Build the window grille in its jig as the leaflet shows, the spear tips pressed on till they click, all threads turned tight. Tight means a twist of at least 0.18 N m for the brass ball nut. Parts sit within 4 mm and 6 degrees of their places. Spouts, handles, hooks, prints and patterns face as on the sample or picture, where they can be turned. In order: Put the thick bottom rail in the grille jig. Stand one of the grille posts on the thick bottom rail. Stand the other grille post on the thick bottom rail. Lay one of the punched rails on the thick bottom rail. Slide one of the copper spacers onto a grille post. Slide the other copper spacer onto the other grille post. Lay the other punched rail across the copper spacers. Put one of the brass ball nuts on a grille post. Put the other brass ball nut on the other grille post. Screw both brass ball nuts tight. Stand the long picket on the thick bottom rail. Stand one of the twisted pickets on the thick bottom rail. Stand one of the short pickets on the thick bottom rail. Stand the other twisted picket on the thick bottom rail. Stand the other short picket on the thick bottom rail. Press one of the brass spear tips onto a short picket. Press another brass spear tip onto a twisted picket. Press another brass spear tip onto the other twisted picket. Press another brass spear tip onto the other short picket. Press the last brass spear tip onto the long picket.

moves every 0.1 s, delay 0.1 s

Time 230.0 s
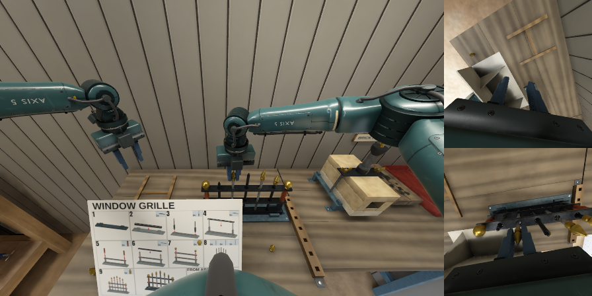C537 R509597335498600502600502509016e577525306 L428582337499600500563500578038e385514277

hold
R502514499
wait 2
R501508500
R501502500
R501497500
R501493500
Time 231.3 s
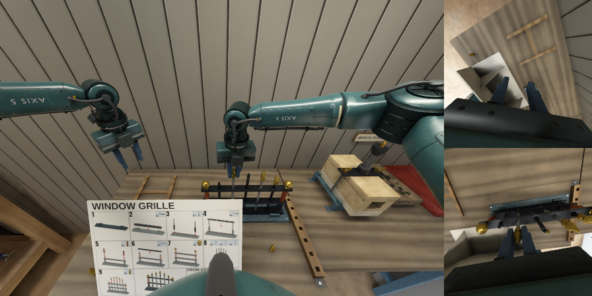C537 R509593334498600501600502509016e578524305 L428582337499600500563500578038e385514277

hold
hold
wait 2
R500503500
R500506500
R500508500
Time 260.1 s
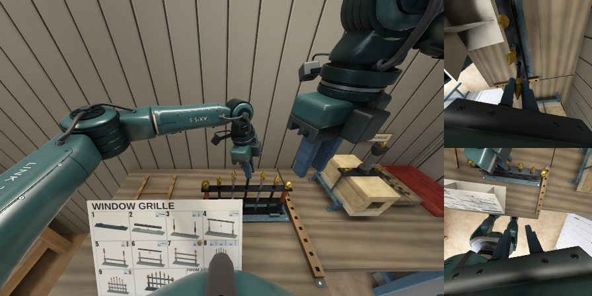C537 R537546294498600499594502535030e609508280 L523592334524597491544497590016e442535309

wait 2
L499506500
L499510499
L499512499
L499514500
L499514500
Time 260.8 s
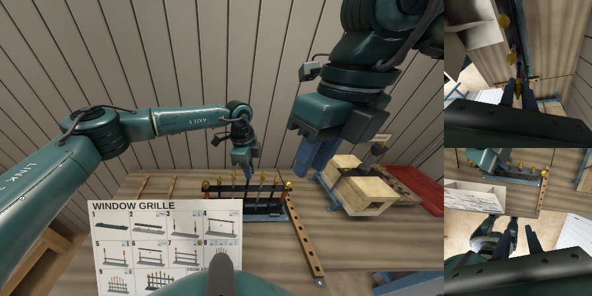C537 R537546294498600499594502535030e610508280 L524592335525597492544496590016e441536310

L499514500499500501500
hold
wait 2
L499508500
L499502501
L500497501
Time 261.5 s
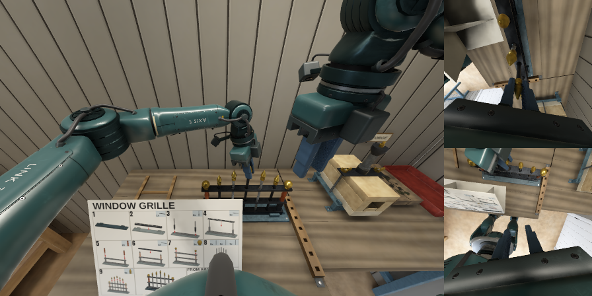C537 R537546294498600499594502535030e610508280 L524592335525597492544496590016e441536310

L500493500
L500489499
L500490499
R500500500 L500493500
L500496501
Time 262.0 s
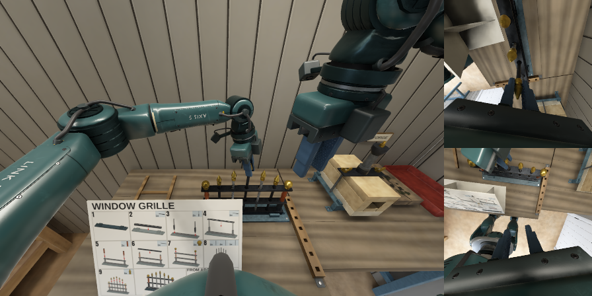C537 R537546294498600499594502535030e609508280 L523589334524597491544497590016e441534309

L500497500
hold
hold
hold
hold
L500503500
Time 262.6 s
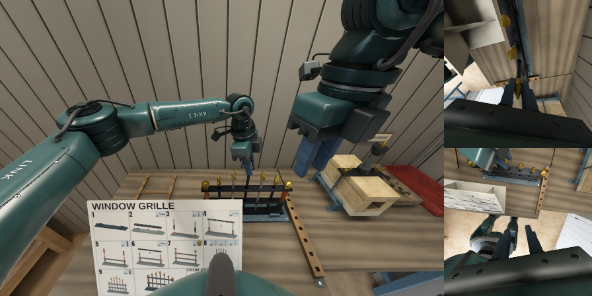C537 R537546294498600499594502535030e609508280 L523588334524597491544497590016e442534309

L500506500
L500508500
L500508500
L500507500
L500506500
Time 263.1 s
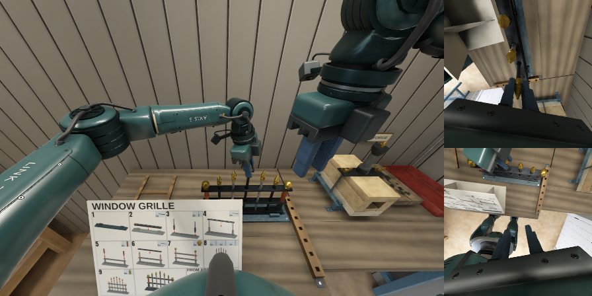C537 R537546294498600499594502535030e609508280 L523591334524597491544497590016e442535309

hold
hold
L500501500500500500515
L500500500
hold
L500499500
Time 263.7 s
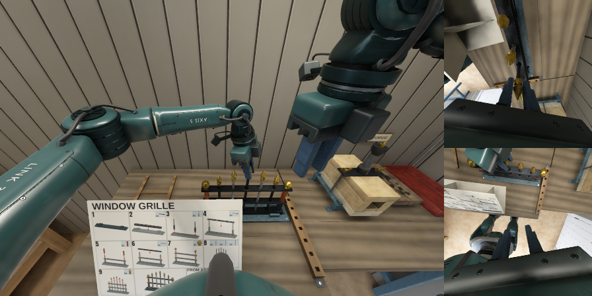C537 R537546294498600499594502535030e609508280 L523592335524597491544497590025e442536309

hold
hold
hold
hold
L500493500
L500485500
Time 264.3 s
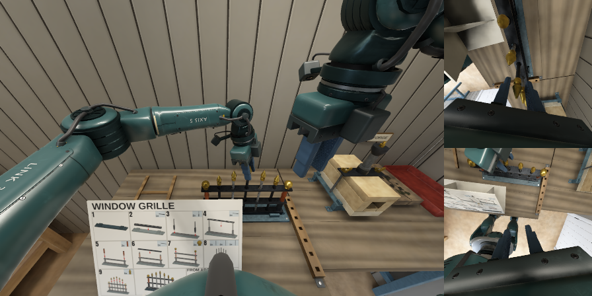C537 R537546294498600499594502535030e609508280 L523592335524597491544497590031e442536309

L499473499
L497465496500500500529
L490461487
L483462478
L480464473
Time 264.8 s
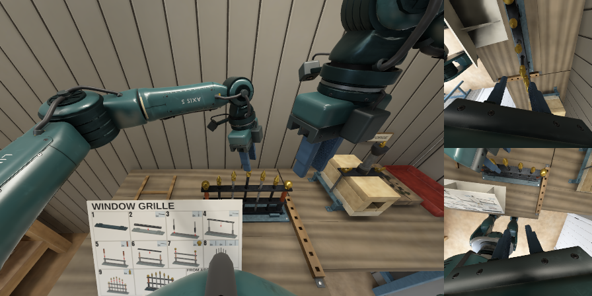C537 R537546294498600499594502535030e609508280 L521576331524597491544497590050e439528308

L481468474
L486477480
L491485487
L496493494
hold
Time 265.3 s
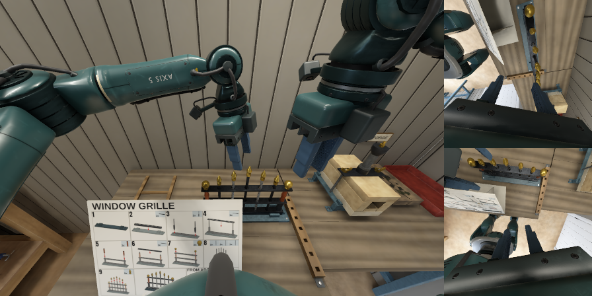C537 R537546294498600499594502535030e609508280 L513563321524597491544497590060e429520306

L500500500
hold
hold
hold
hold
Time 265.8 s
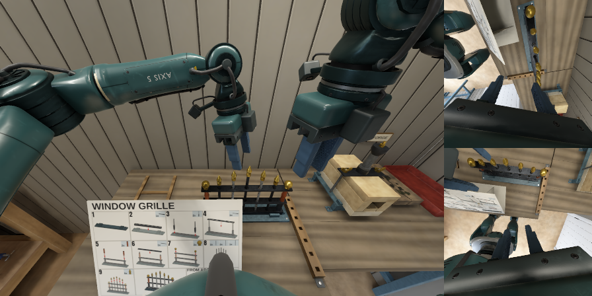C537 R537546294498600499594502535030e609508280 L513563321524597491544497590060e428520305

hold
hold
hold
hold
hold
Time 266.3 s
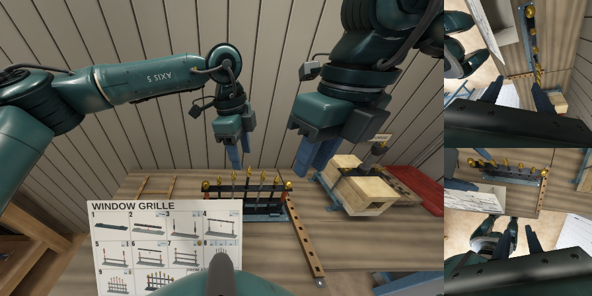C537 R537546294498600499594502535030e609508280 L513563321524597491544497590060e428520305

done
